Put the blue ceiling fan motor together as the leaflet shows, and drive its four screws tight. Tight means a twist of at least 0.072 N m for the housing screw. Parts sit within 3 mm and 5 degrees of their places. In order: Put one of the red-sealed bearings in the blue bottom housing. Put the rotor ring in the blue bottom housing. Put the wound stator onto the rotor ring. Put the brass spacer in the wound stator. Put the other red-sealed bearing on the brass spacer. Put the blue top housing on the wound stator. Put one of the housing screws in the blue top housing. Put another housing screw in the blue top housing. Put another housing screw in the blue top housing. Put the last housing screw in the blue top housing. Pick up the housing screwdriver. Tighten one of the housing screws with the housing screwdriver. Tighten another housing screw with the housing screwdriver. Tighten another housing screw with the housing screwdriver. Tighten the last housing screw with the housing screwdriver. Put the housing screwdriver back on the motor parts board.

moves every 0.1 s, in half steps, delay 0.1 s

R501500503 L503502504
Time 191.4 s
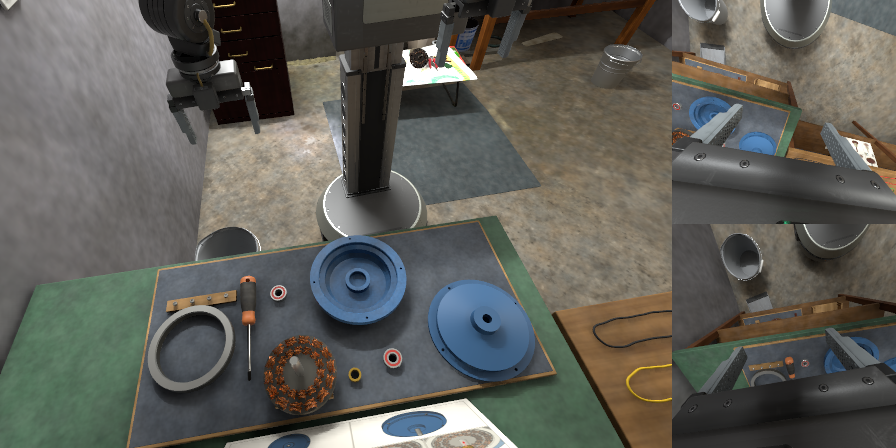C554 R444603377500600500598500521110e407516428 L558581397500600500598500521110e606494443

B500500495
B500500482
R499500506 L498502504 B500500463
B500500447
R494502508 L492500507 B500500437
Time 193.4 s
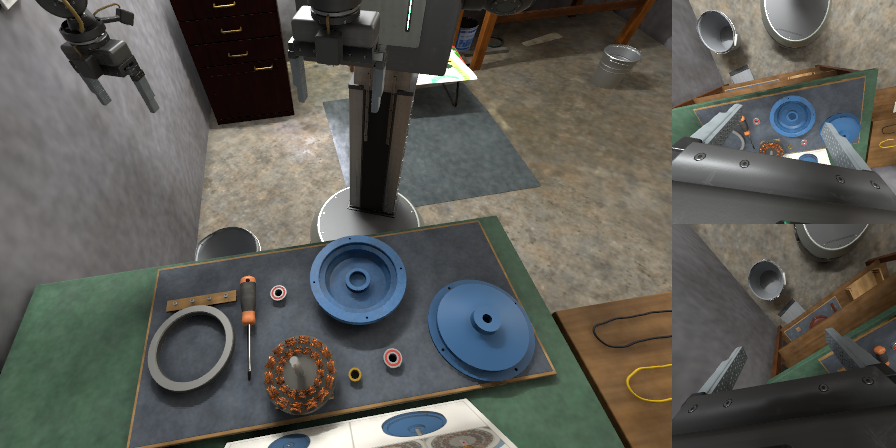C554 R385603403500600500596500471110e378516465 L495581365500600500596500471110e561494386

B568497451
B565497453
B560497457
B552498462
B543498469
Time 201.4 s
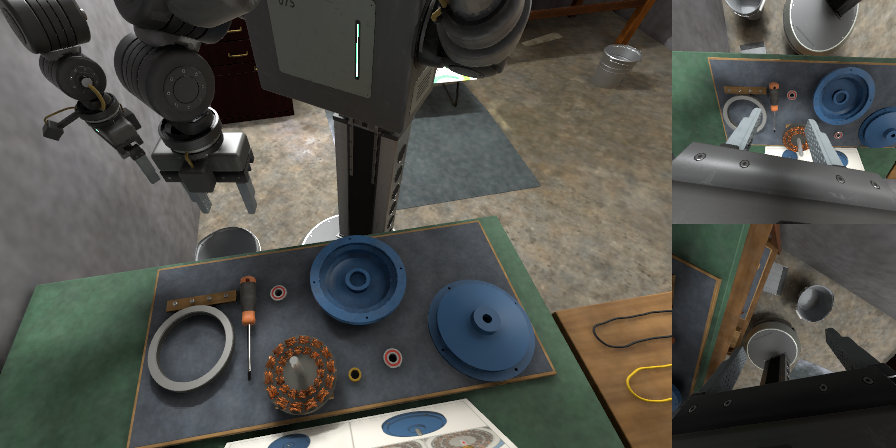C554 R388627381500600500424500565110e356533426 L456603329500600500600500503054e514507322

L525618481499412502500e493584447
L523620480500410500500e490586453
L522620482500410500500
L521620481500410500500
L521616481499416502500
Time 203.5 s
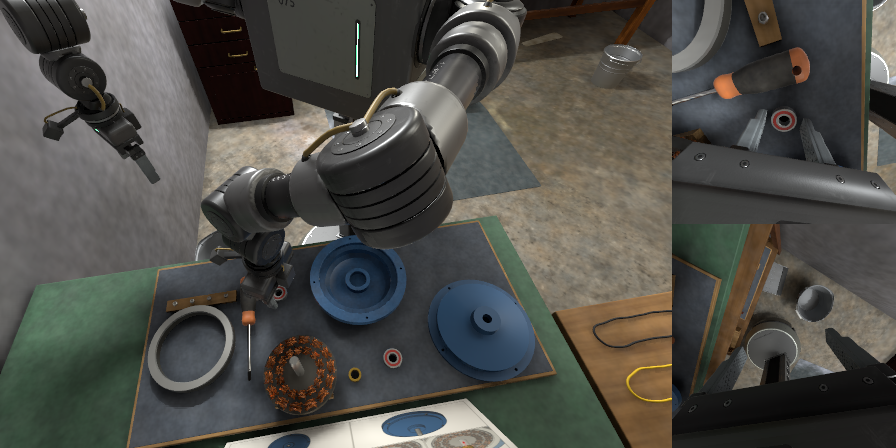C554 R388627381500600500424500565110e356533426 L464662321500600500535500594048e510556302

hold
L502500501500500500460
L500500500500500500460
L500500500500500500460
L500500500500500500463
hold
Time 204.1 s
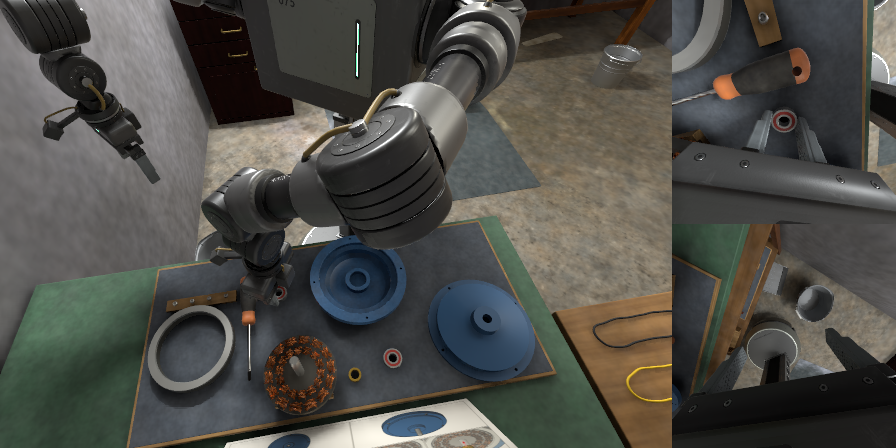C554 R388627381500600500424500565110e356533426 L464662321500600500535500594034e510556302

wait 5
L500478500
L502454501
L506430501e514438503
L521426504
L552442508
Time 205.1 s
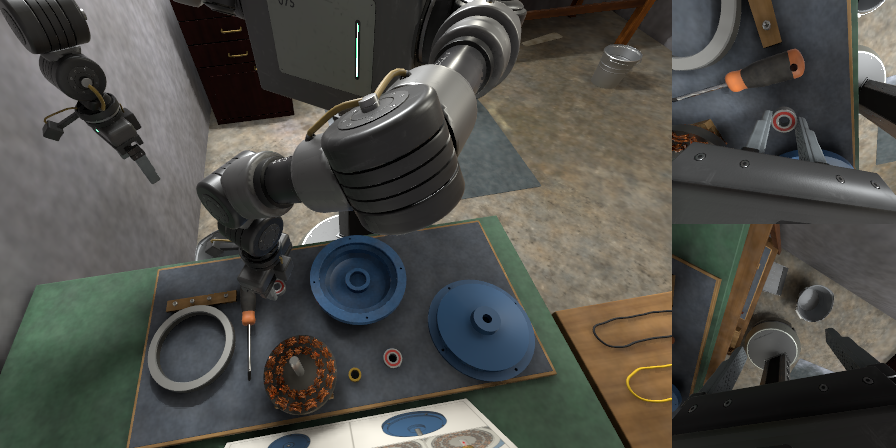C554 R388627381500600500424500565110e356533426 L465653322500600500535500594033e511550302

L586468512
L613488516
L623494517
L626496521
L620494520
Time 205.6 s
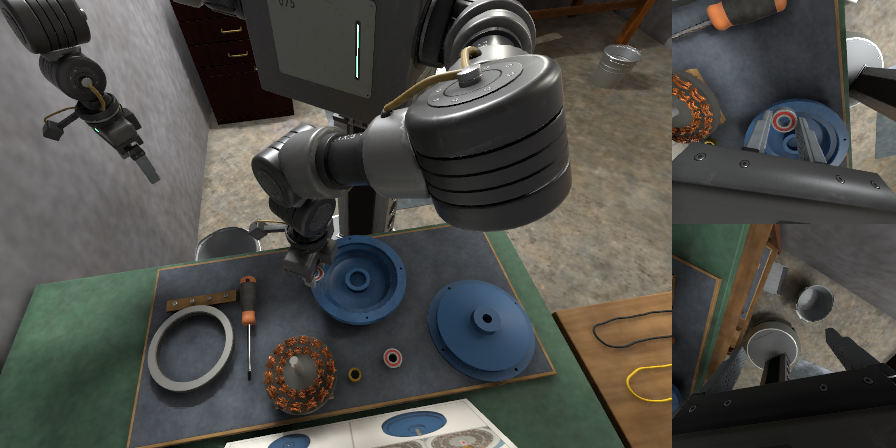C554 R389627380500600500424500565110e356533426 L488647325499600500535500594033e527542297

L598496518e566492489
L572496512
L539498506
hold
hold
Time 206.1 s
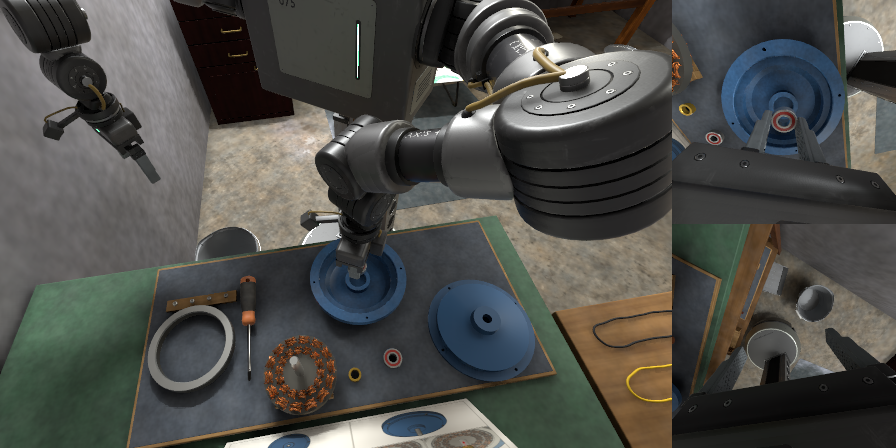C554 R389626381500600500424500565110e356533426 L506646328500600500535500594033e542541294

hold
hold
L501520498498500499500
L501542498
L501556498
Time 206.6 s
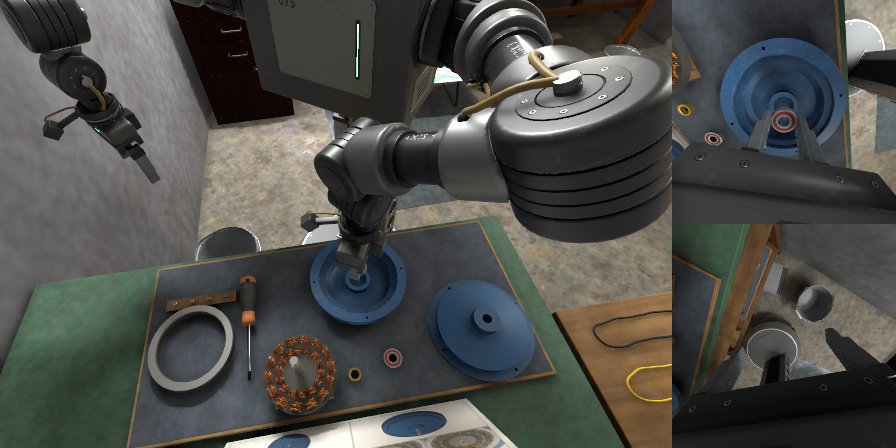C554 R389626381500600500424500565110e356533426 L506648328500600500535500594033e542542294

L499554497e499562488
L500544500e508558488
L500530500e508546493
hold
hold
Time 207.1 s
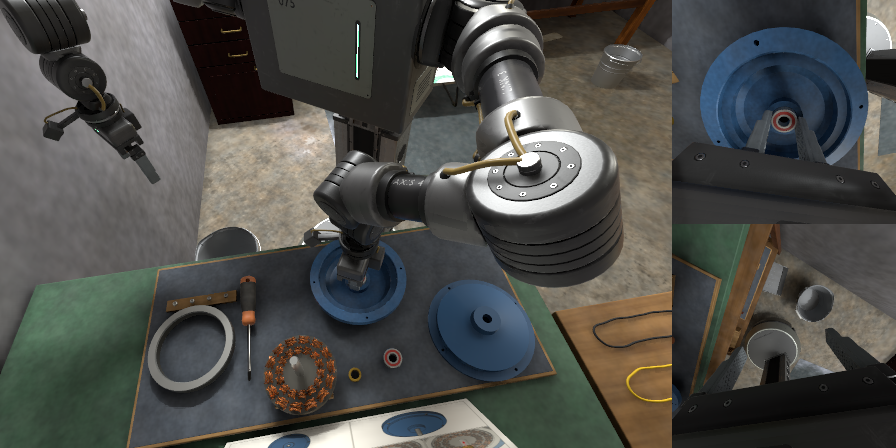C554 R389627380500600500424500565110e356533426 L506659328500600500535500594033e541555292

hold
hold
L500500500500500500514
L500500500500500500508
hold
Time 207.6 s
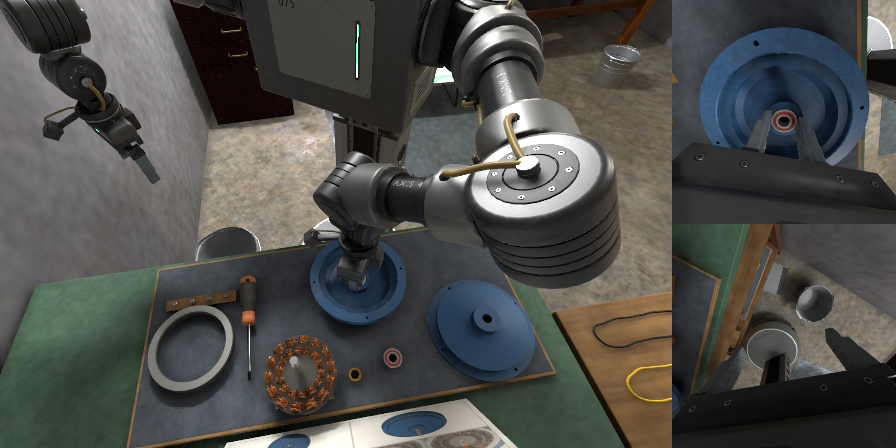C554 R388627381500600500424500565110e356533426 L506659328500600500535500594033e541556292

hold
R501500498500500500460 L500498500
R505504482500498500460 L498480499
R509510460500496500460 L494458495500496500492
R515518429500494500460 L472446479500482500500
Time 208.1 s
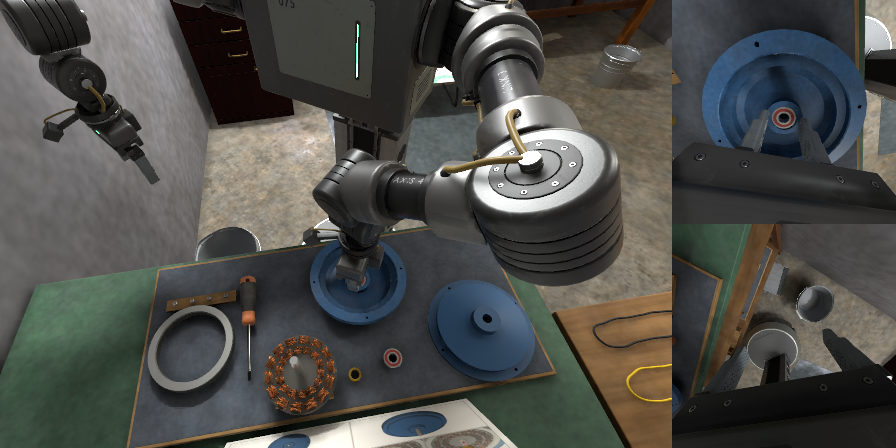C554 R389627379500600500424500564096e356533425 L506657328500600500535500594035e541555292

R521524405500494500460 L449452459502464501500
R524528391500492500460e542512398 L422466441502446501500
R524530386500492500500 L408482429500436500500
R525530387500492500500 L401488426500434500500
R525530387500492500500 L399492425499432502500e445504511
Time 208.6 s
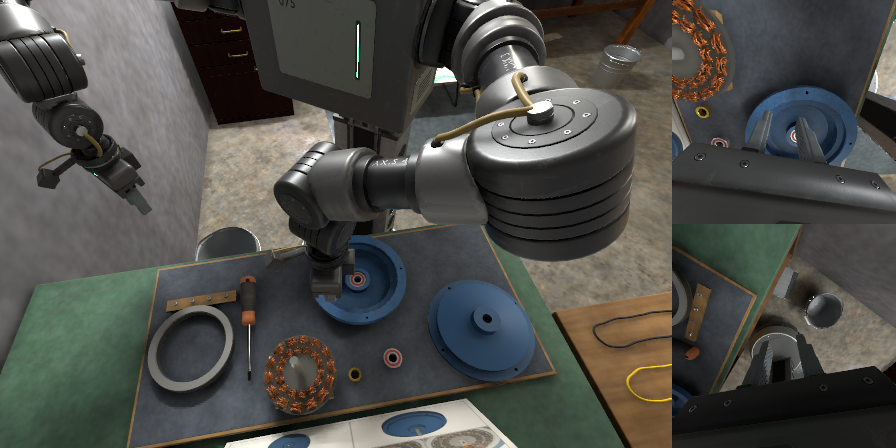C554 R394633355500600501420500560034e364536405 L490648316500600500498500600033e538547293

R525530387498492499500 L399492425499432502500e439506514
R525528387498492499500 L399496425499432502500e431514517
R524530386497492501500 L401498426500432500500e424518522
R523528388499492502500 L401498426498434499500
R524530389499492502500 L401496426497434501500
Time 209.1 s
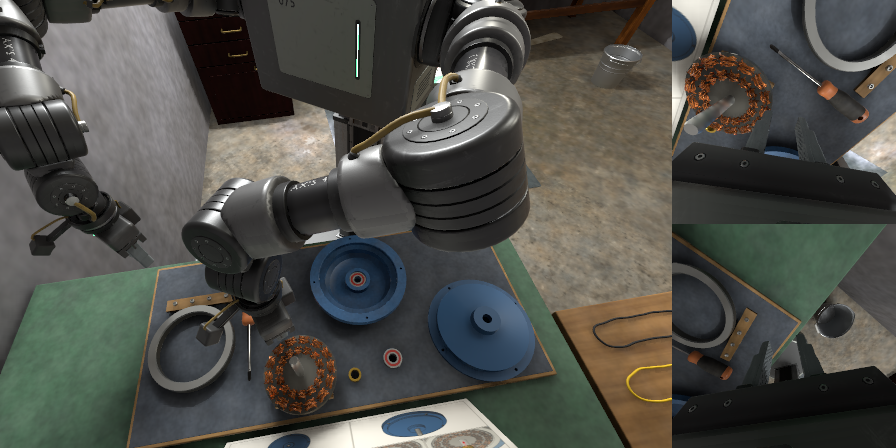C554 R400640328500600501416500554034e379543383 L466647298500600501444499583033e523549297

R523526393498492499500 L402496428497436501500
R520522411498494499500 L421498440497446501500
R513516435497496501500 L441500457498460499500
R505508467499498502500 L470500476498478499500
R502502487
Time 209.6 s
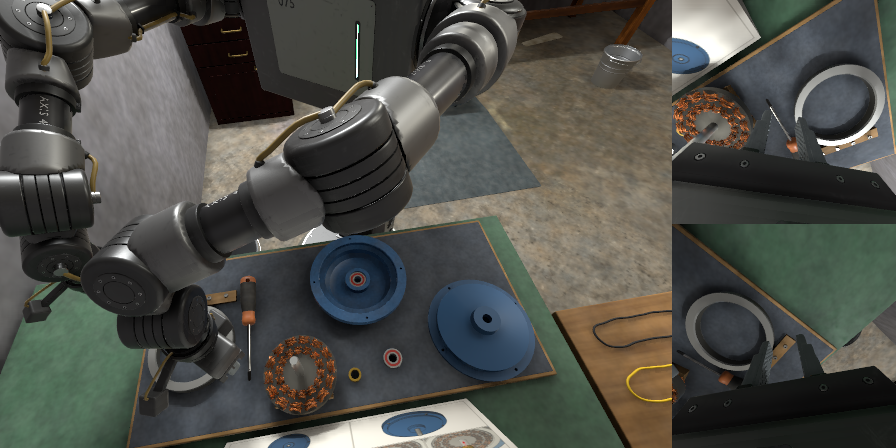C554 R405646307501600501413500550034e400552366 L447646283500600501414500551033e502556307

hold
hold
hold
R510516494 L488516505
R521536488 L479534512
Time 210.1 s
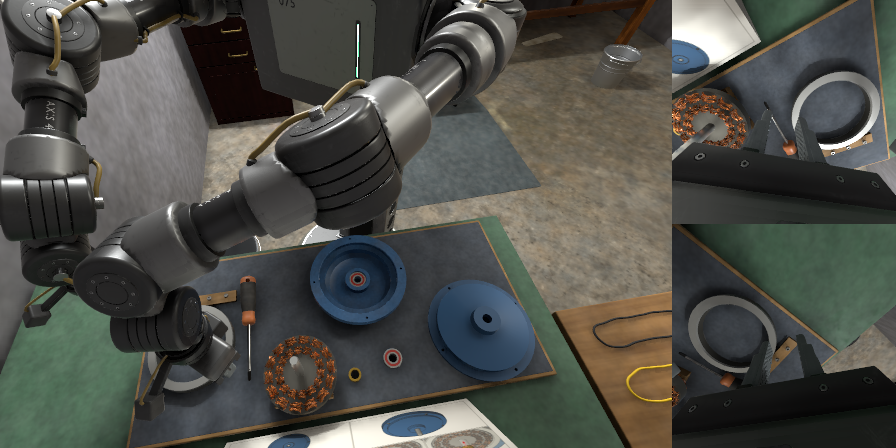C554 R405646307500600501413500550034e402554365 L446646283500600500413500549033e499557308

R528558485 L473556518
R523568485 L478566513
R516562490 L485562508
R508546497 L494546504
R502524501 L500522500
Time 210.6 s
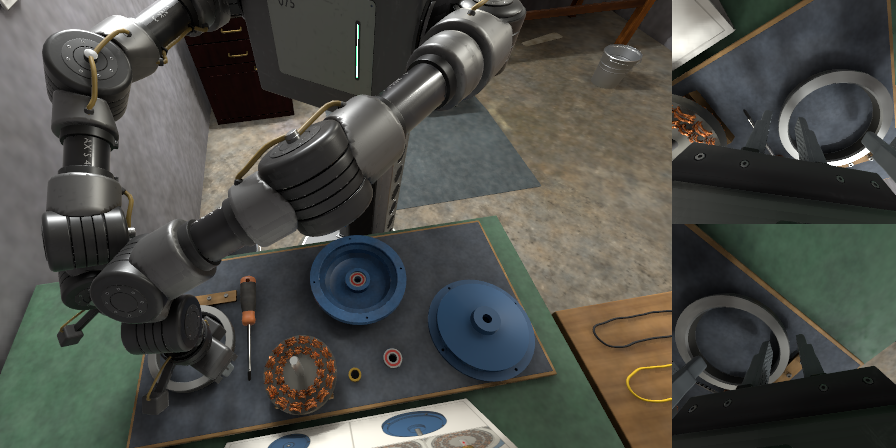C554 R410659304500600501413500550034e409564361 L441659285500600500413500550033e493567313

R502508501 L502508501
hold
hold
hold
R498500499500500500466 L500498500499500502466
hold
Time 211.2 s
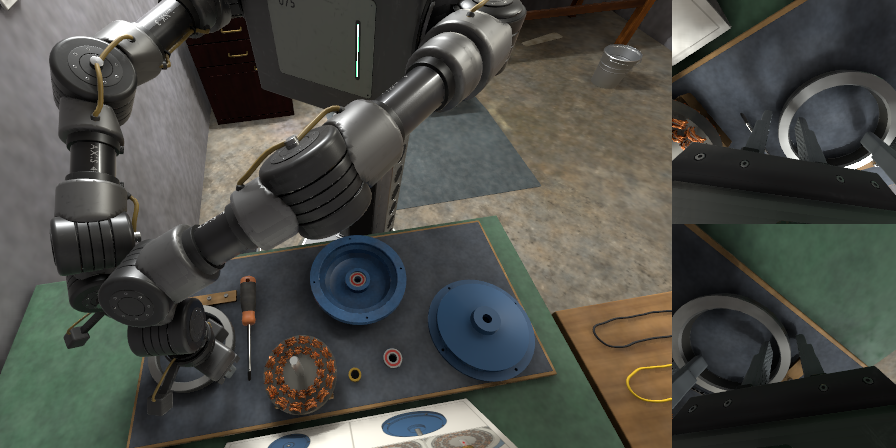C554 R410661304500600501413500550034e410566361 L442661286500600500413500550033e492569314

L500498500500500500500
hold
hold
hold
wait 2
R499482502 L500482500
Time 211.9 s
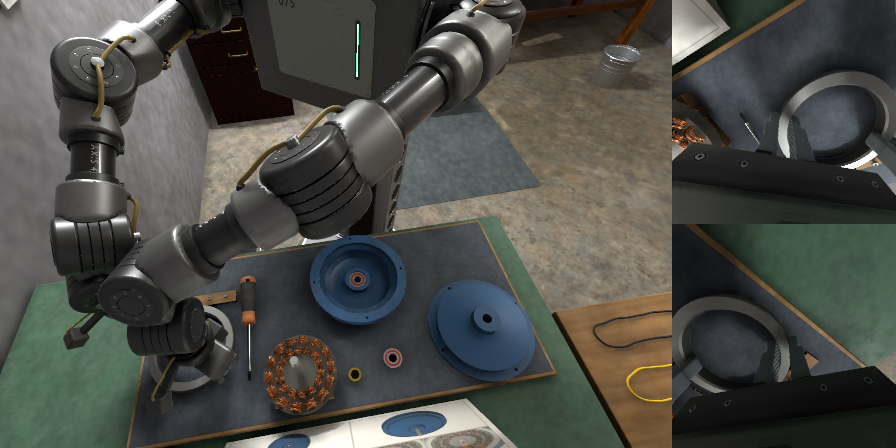C554 R410661303500600501413500550015e410566361 L441661286500600500413500550014e493569313

R500462504 L502464501
R500436509 L503436508
R505424525 L508426524
R508436555 L511436555
R513458585 L516458584
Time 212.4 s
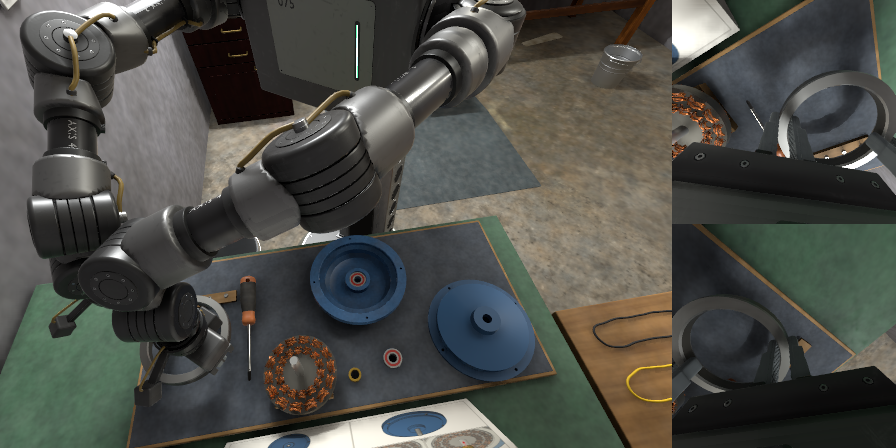C554 R410651306500600501413499550015e406558363 L442651288500600500413500550014e495562311

R515478608 L518478607
R518486616 L519486615e526478484
R518490623e416488561 L519490622e513468496
R520490624 L523490623e501474503
R522488625 L525492624e491482509
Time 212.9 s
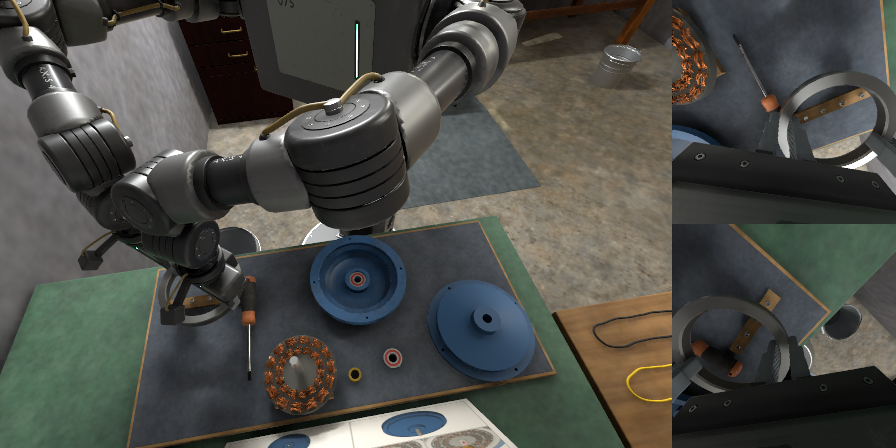C554 R414647332500600500413500550015e385550376 L446646314500600499413500550014e502554307

R521488623 L523492623e486492511
R521490618 L521492618e472478524
R518492612 L520494611e469478527
R514492588 L517494587e471482526
R511494564 L513496563
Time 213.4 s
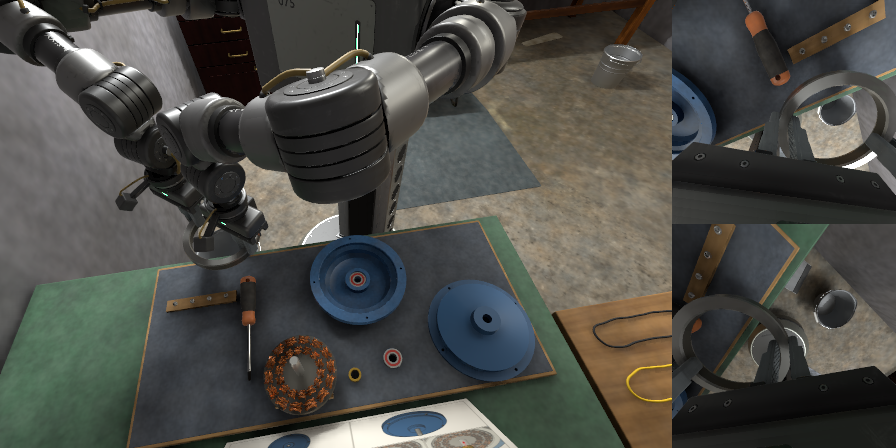C554 R419645359500600500413500550015e374548387 L450645341499600500413500549014e498550311

R507496535 L508498533
hold
hold
hold
hold
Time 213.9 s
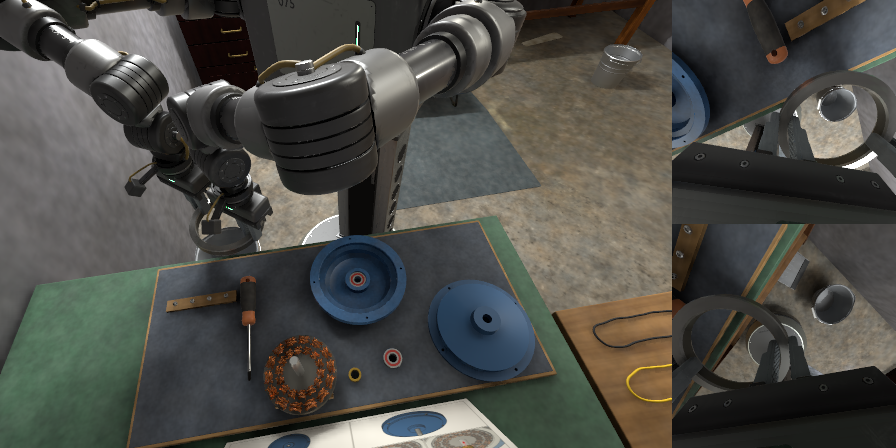C554 R420645365500600501413500550015e372548389 L451645347500600500413499549014e495550313

B500500503
B500500511
B501500523
R503496499 L505498498 B501500536
R504496497500498500500 B500500548
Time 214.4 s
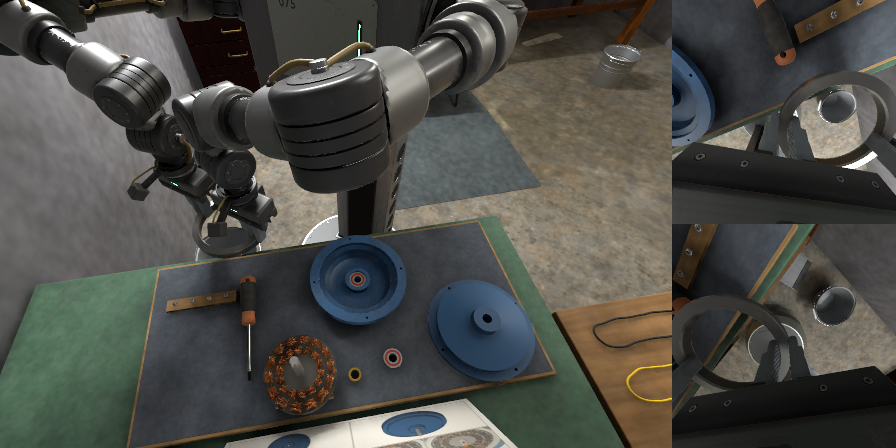C554 R423645362500600500411500546015e373548385 L455645345500600500411500546014e498550313

B500500557
B500500564
L504496500 B501500572
B501500577
R500496500 B501500580
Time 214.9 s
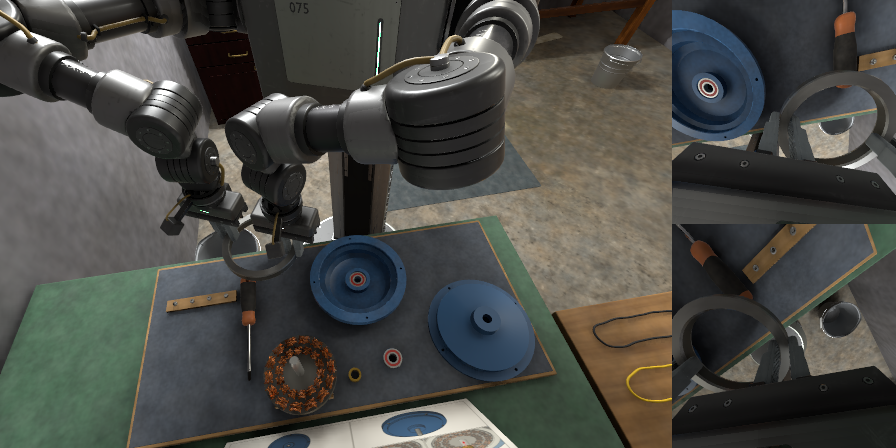C554 R441645344500600500403500525015e386548358 L476645336500600500403500524014e524550314

L504498500500500500500 B501500582
B501500579
L503498504 B501500576
B501500570
B501500563
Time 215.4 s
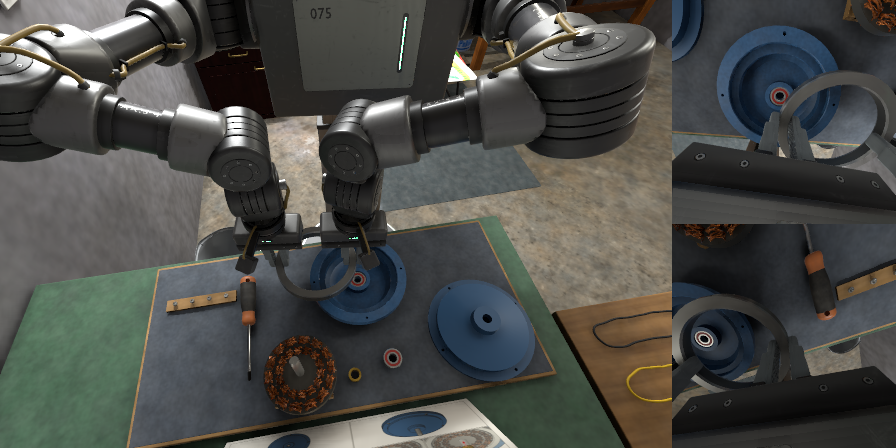C554 R470645329500600501400500496015e413548326 L506645331499600500400499495014e558550324

B501500555
B501499545
L499498502 B501499533
B501499521
R495496502 B501499509
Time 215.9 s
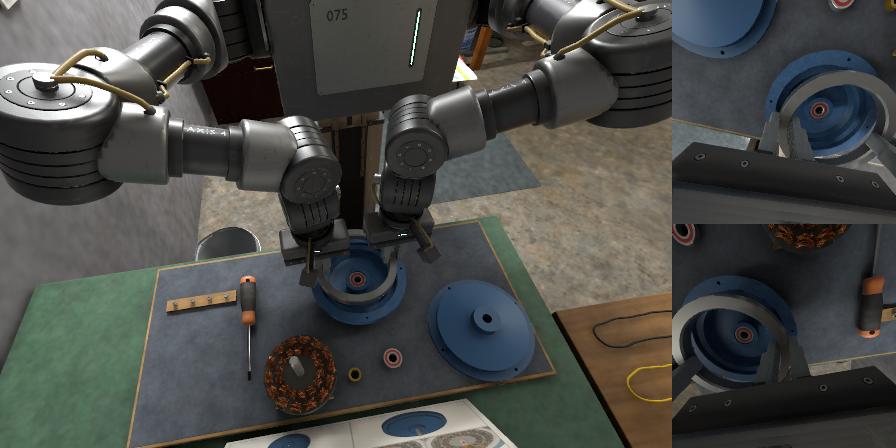C554 R488645325500600501402500479015e435548311 L523645332499600500402499479014e577550335

L497498501
R495496502
R497496501
hold
R500496500500500500500
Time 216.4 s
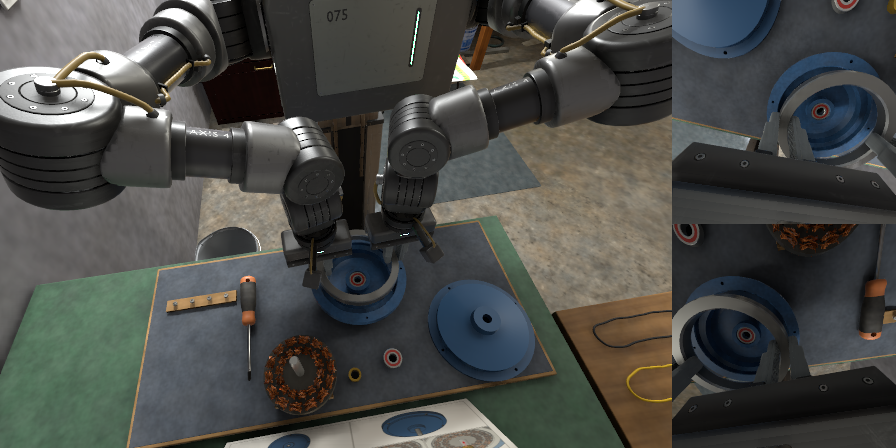C554 R488645324500600501402500478015e436548310 L523645332499600500402499478014e579550336

hold
hold
R500512500 L500514500500500500500 B500500500
R500526500 L502528501
R502534501 L502536501
R501530498 L501532498
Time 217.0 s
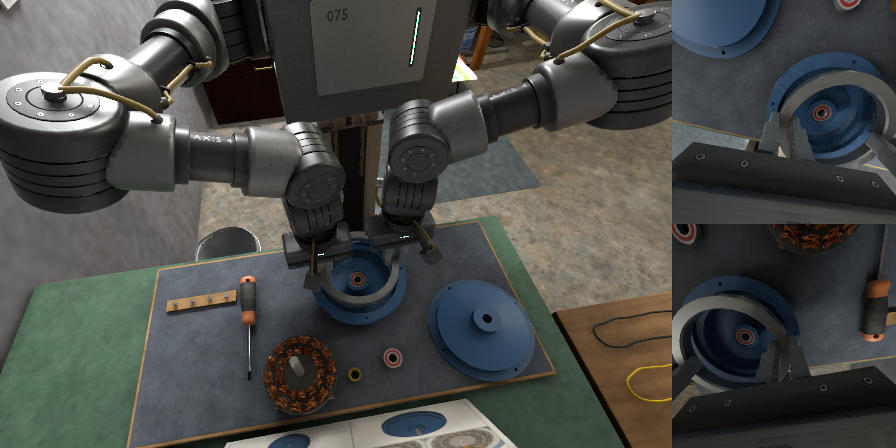C554 R488647324500600501402500478015e437550309 L523647332499600500402499478014e579552335

R500524500 L500526500
R499518502 L499520502
R501512503 L501514503
R501510503 L501510503
R500506500 L500506500
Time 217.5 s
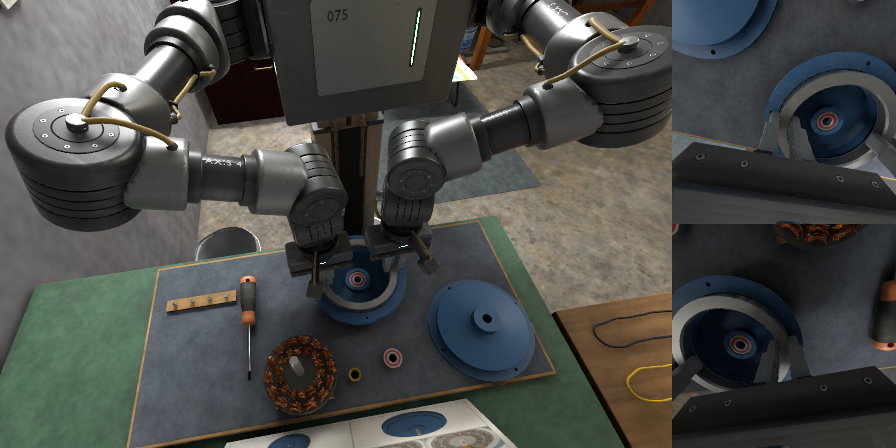C554 R488654324500600501402500478015e437556308 L523654332499600500402499478014e578557335

hold
hold
hold
R500500500500500500514 L500502500499500502514
hold
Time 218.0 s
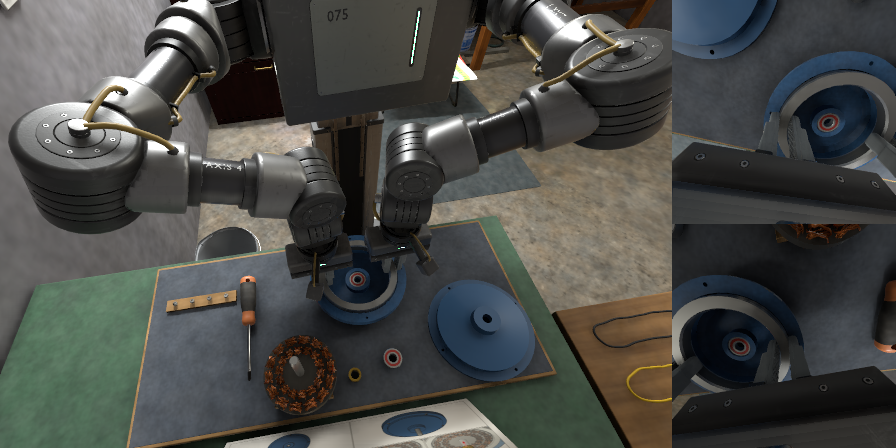C554 R488655324500600501402500478015e437557308 L523655332500600500402500478014e578557335

hold
L502502501500500500500
hold
hold
R500490500 L504490502
R500472496 L508470502
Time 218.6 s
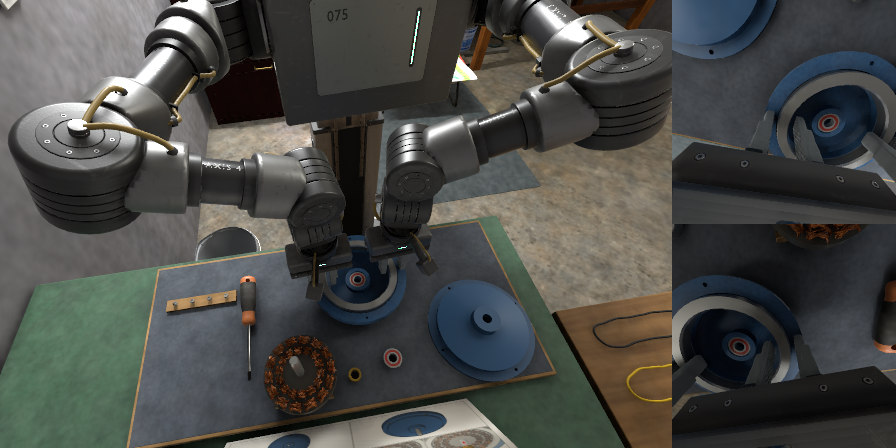C554 R488655324500600501402500478029e437557308 L523655332500600500402499478028e578558335

R496450480 L527450505
R491434455499500502500 L558442509
R486430430 L589446515
R481432412e467446517 L608456516e608456525
R480440402e472452515 L616462518e613460534
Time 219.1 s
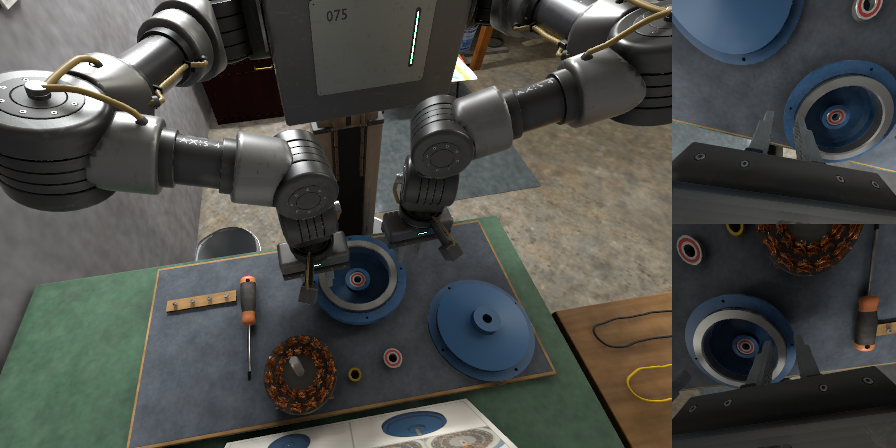C554 R487643316500600500402500478029e433548310 L533645333500600499402499478028e589550337

R479442400 L618464519e615466542
R477450399 L615464520e613468550
R478460397 L615464520e612470558
R480474407 L615464520e608472566
R484486425 L616464518e606476574
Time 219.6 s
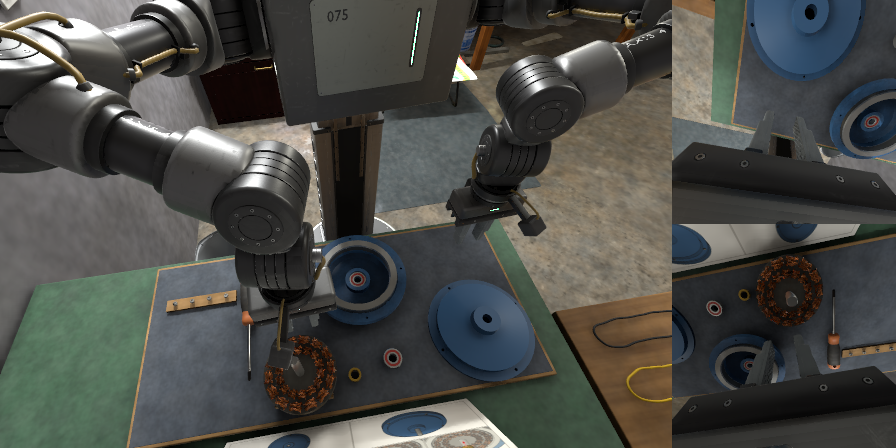C554 R481630292500600501402500478029e429539313 L561636338499600499402499478028e616541348

R488496452 L618466519e602478583
R496500478497500501500 L618466519e596482589
R498500495 L617464521e587478595
L615462520e574470598
L601468517e557474587
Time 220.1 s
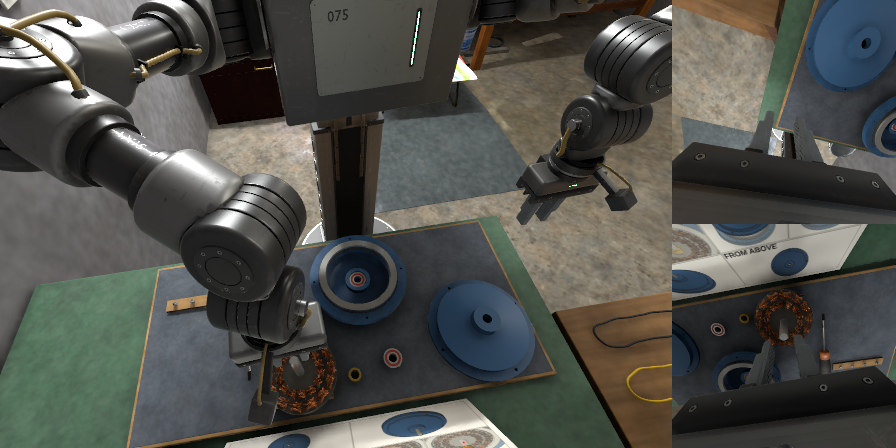C554 R479629281499600500402499478029e431539313 L589627342499600499402499478028e641536368

L579474513e542484568
L550484507
hold
hold
hold
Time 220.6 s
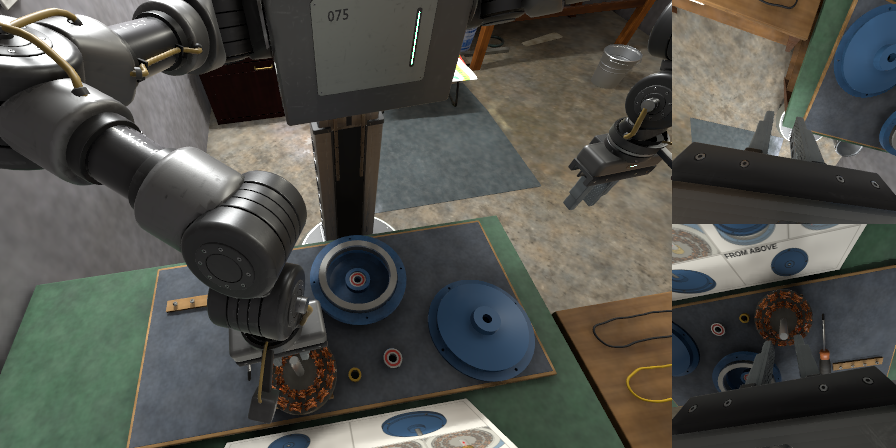C554 R479629281499600500402499478029e431539313 L606622345499600500402499478028e651533383

L500500500
hold
R502506501
R502520501
R500542500
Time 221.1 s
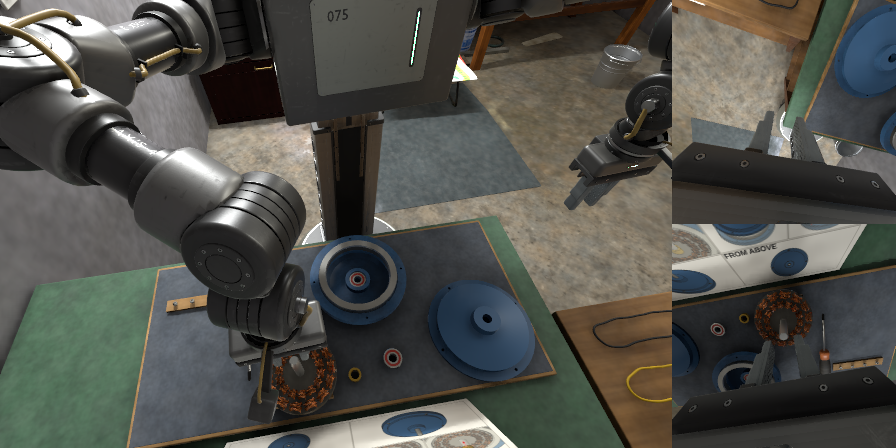C554 R479629281499600500402499478029e431539313 L606622345499600500402499478028e650533383

R500564500
R500572500
R500568500
R500552500
R499538502
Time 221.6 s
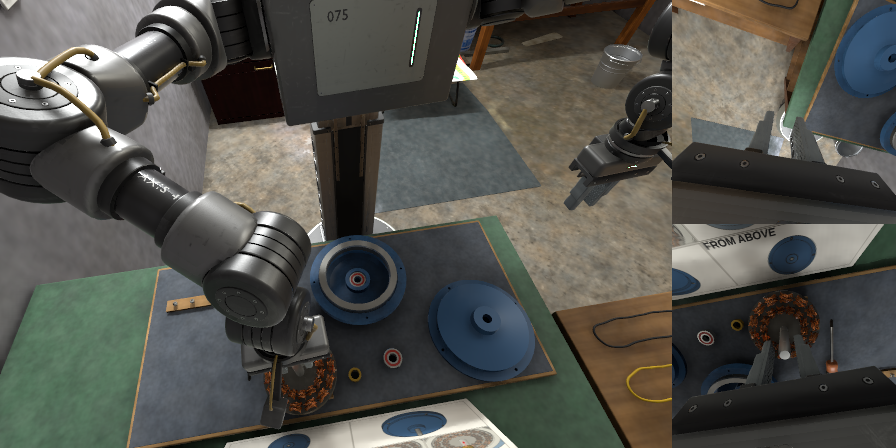C554 R479642281499600500402499478029e432548310 L606622345499600500402499478028e650533383

R500522500
hold
R500502500
hold
hold
R500500500500500500471
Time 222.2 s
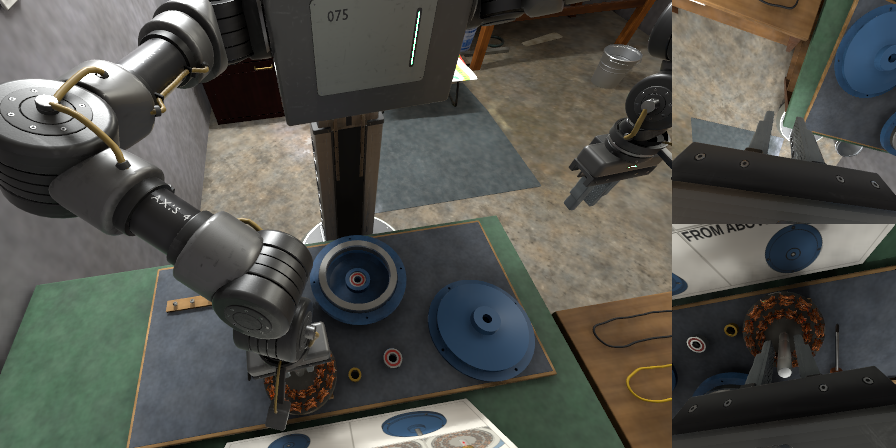C554 R479648281499600500402499478029e432551309 L606622345499600500402499478028e650533383

hold
hold
hold
hold
hold
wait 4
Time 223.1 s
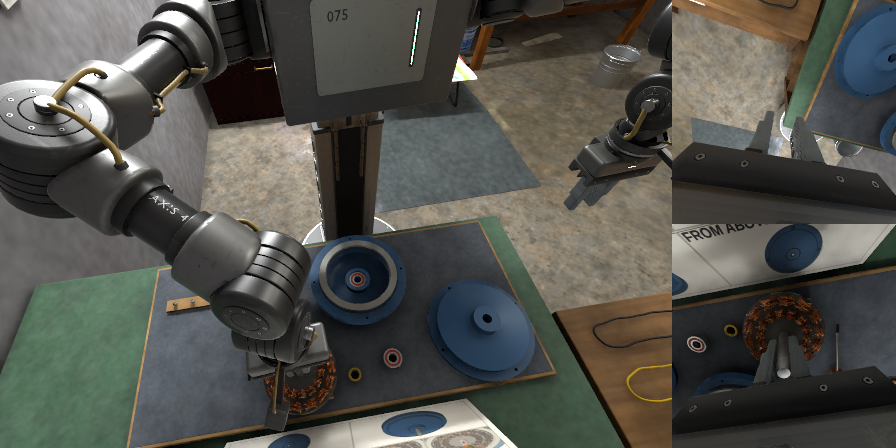C554 R479648281500600500402500478015e432552310 L606622345499600500402499478028e650533383

R500480500
R503460504
R512434520
R528420543
R539418569e504448511
R549432585e513454509
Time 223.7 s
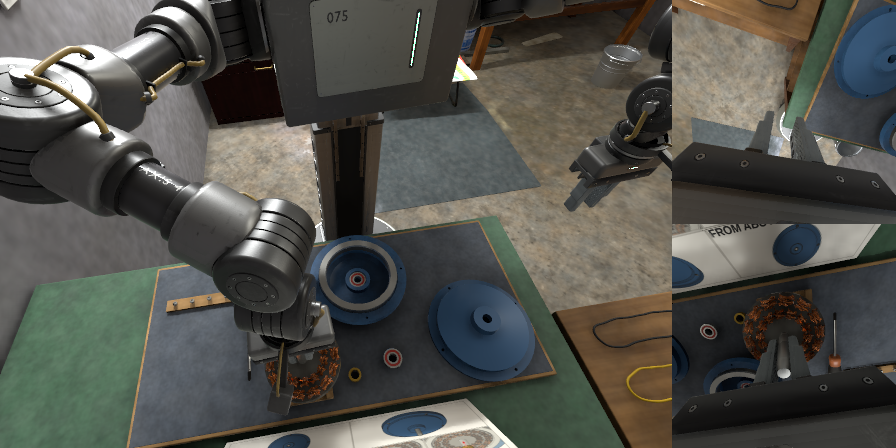C554 R482638286499600500402499478015e432546311 L606622345500600500402500478028e650533383

R555456595e522468505
R558480599e534484499
R559490601e544490497
R558492603e553492497 L499500502
R557492600e559490498
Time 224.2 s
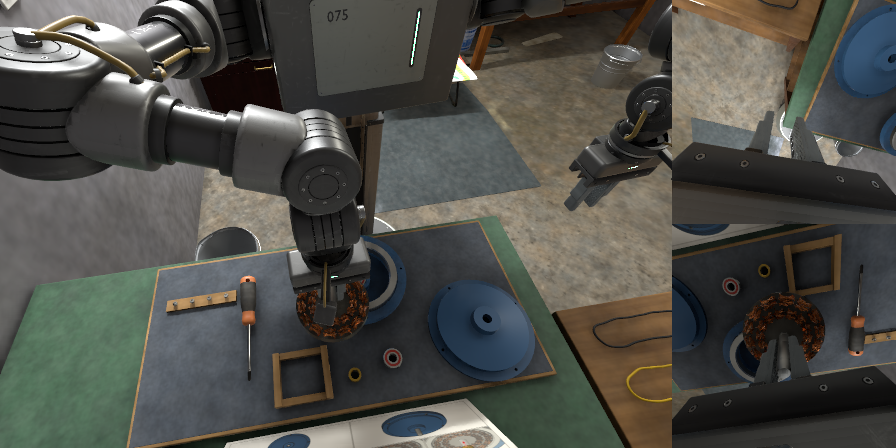C554 R495632309499600499402499479015e438540311 L606622345499600500402499478028e650533383

R553492594e567494500
R545492579e555492501
R531492558e546496503
R516492530e523494503
Re508494502
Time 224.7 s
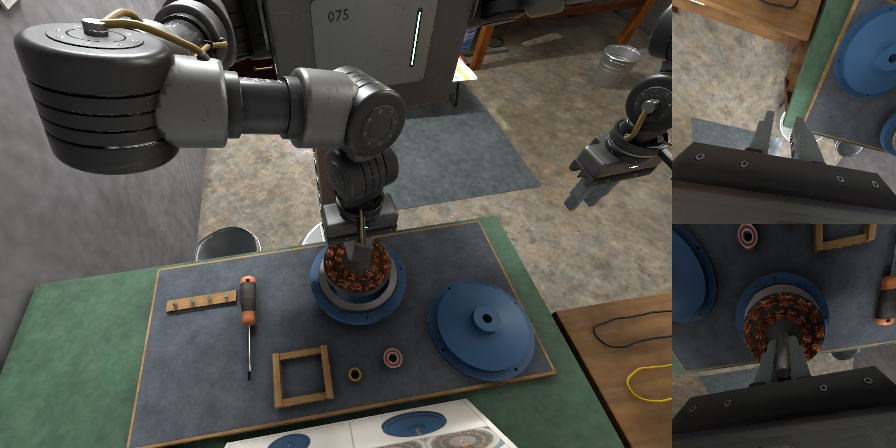C554 R506631327499600500402499478015e452539311 L606622345499600500402499478028e650533383

hold
hold
hold
R503510504e504508497
R503528504e507522495
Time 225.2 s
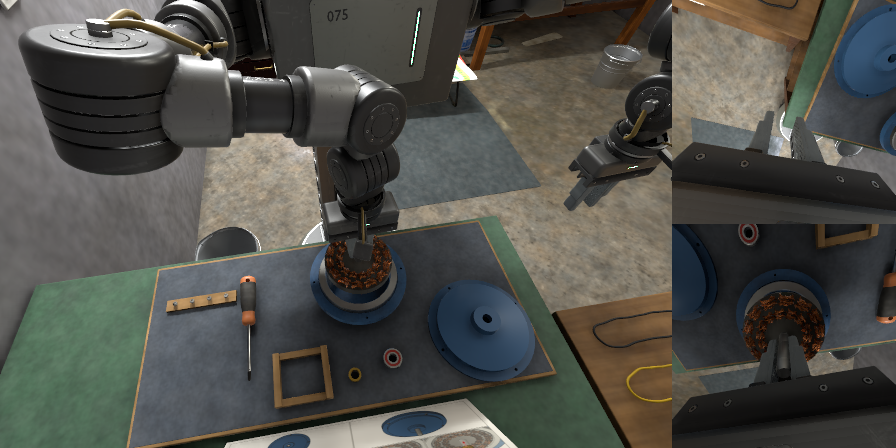C554 R506632328499600500402499478015e453539311 L606622345499600500402499478028e650533383

R501542503e511536492
R500542500e508534493
R499532502e503524495
R499520502e504516497
R501512503e499510497
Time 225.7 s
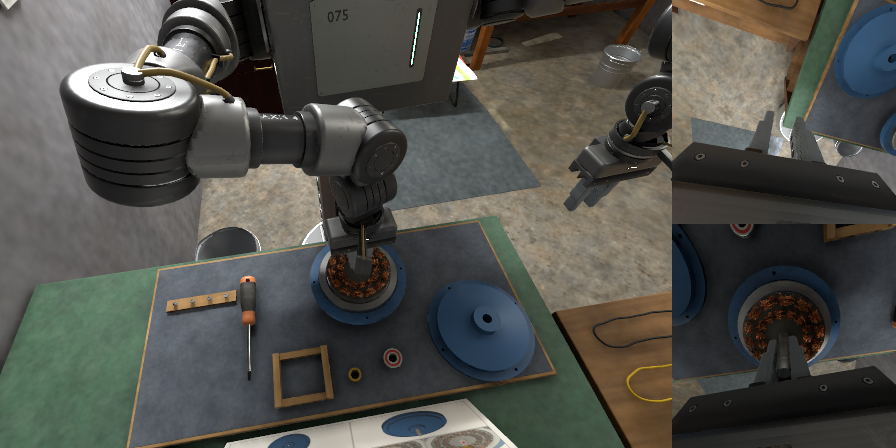C554 R506642328499600500402499478015e455547309 L606622345499600500402499478028e650533383

R499510502e503510499
R499512502e503512499
R500510500e501506498
R499504502e501504498
hold
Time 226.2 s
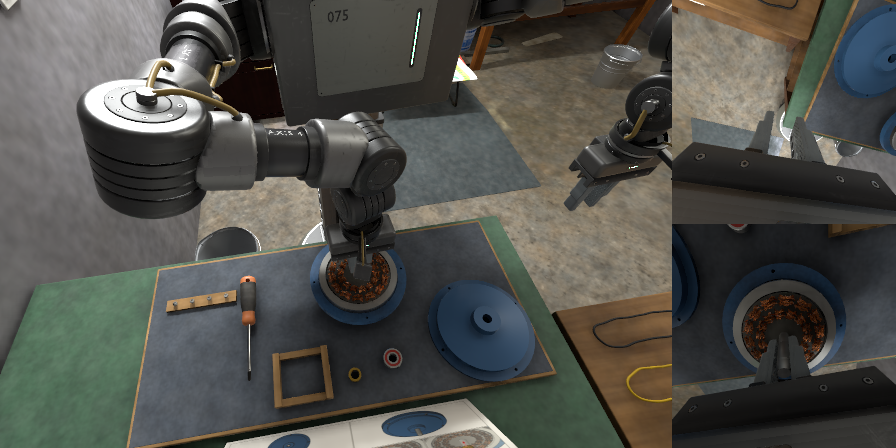C554 R506647328499600500402499478015e456551309 L606622345499600500402499478028e650533383

hold
hold
hold
R499502502500500500520
hold
hold
